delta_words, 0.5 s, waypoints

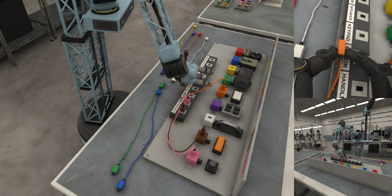R 227 706 894, 41 67 61, 90 -19 -39, 9, tips 0 -21 176, 30 94 176, 0 12 176, -30 94 176. Base. Camera 773, 0 69 72, 100 0 0

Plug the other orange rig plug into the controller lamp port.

R right 3 down 13 tipaway 14 ccw 3 tipright 6 close 9t500512496i500501500m500484492r500501500 B500500500
